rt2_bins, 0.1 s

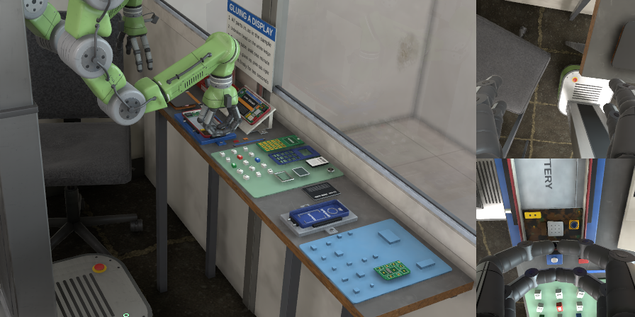R 424 -160 24, 0 0 -100, 100 -1 0, 2, tips 18 -9 131, 18 10 131, -18 6 129, -18 -6 129. L 352 314 78, 0 0 -100, 12 -99 0, 126, tips 18 74 147, 18 -74 147, -18 -74 147, -18 74 147. Base. Camera -406 -1742 961, 43 76 -49, 88 -47 5

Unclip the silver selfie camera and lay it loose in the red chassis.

0 128 131 130 128 128 142 255 128 128 128 128 128 128 128 128 128 128 128 128 128 128 128 128 128 128 0 128 128 128 128 128 128 128 128 128 128 128 128 128 128 128
